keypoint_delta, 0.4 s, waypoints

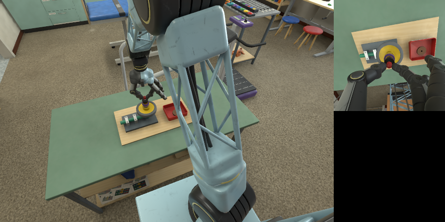R -120 620 626, -1 100 1, 99 0 16, 13, tips 0 -20 176, 30 100 174, 0 16 178, -30 106 172. Base. Head -20 50. Camera 1629, 0 77 64, 100 0 0

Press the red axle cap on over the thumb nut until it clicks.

R500499500495500499506500501t500496500i500502499m500503500r500499500 B500500500 E500500
